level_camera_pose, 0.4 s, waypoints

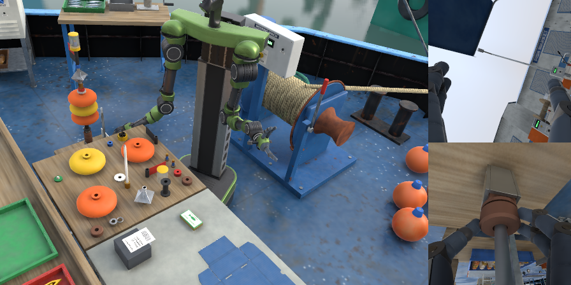R -552 1718 1859, -19 91 -37, 87 -1 -50, 45, tips 0 -32 145, 12 31 146, -12 30 146. L 393 1079 1365, 25 -59 -77, 18 81 -56, 126, tips 0 75 145, 12 -74 147, -12 -74 147. Base. Camera 2178, 6 63 78, 100 -10 0
R362930715481591463587499450045t500500500i500500500m500500500 L598770591525441423518581444126t500500500i500500500m500500500 B500500500

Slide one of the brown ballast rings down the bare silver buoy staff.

R362929715481591463587498450053t500495500i500505500m500505500
